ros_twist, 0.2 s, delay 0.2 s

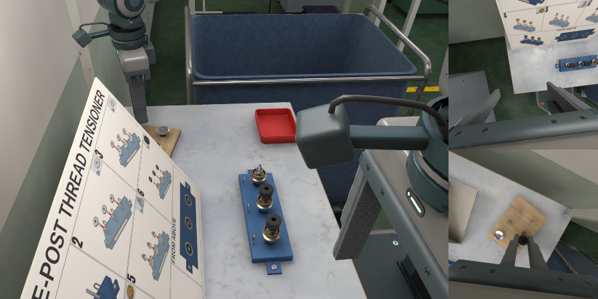R 758 -160 66, -1 0 -100, 25 -97 0, 24. L 505 404 245, 0 0 -100, 0 -100 0, 128. Base. Camera 656 531 555, -9 -75 -66, -99 10 2

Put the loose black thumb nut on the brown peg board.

right_twist: {linear: {x: 0.000, y: 0.000, z: 0.000}, angular: {x: 0.00, y: 0.00, z: 0.00}}
right_gripper: {position: 0.000}
left_twist: {linear: {x: 0.000, y: 0.000, z: 0.000}, angular: {x: 0.00, y: 0.00, z: 0.00}}
left_gripper: {position: 0.128}
cmd_vel: {linear: {x: 0.000, y: 0.000}, angular: {z: 0.00}}
